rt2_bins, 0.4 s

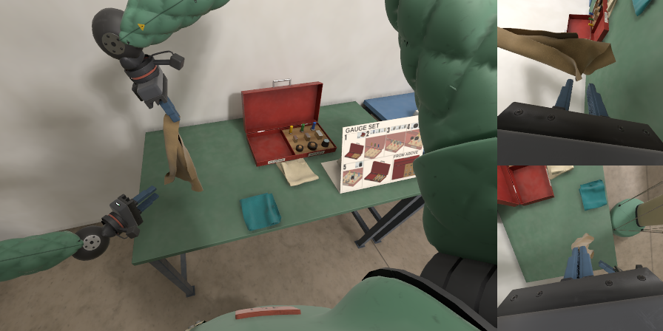R 652 65 451, 0 -26 -96, -100 0 0, 2. L 590 200 206, 70 -70 -14, -10 10 -99, 27. Base. Head -14 49. Camera 139 -13 794, 63 -17 -76, -25 -97 1

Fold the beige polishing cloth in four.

0 128 128 128 128 128 128 255 145 111 122 114 114 131 192 128 128 128 128 128
